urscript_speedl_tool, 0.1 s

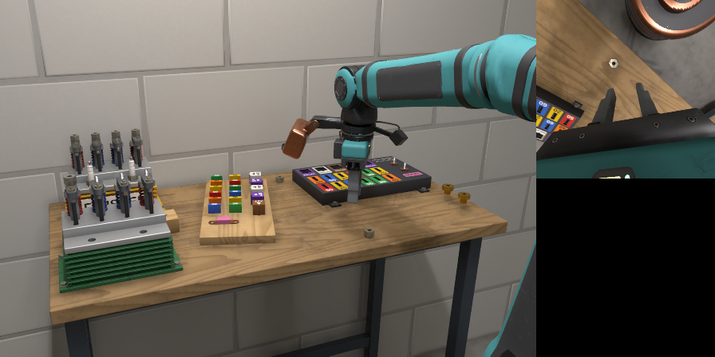R 178 426 1045, 0 100 -1, -27 -1 -96, 36. Base. Camera 531, 0 35 94, 100 0 0

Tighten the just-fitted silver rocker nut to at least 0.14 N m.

speedl(in_tool([0.042, -0.012, 0.104, -0.02, 0.02, -0.23]), a=5)
rq_move(171)
set_base([0.000, 0.000, 0.00])
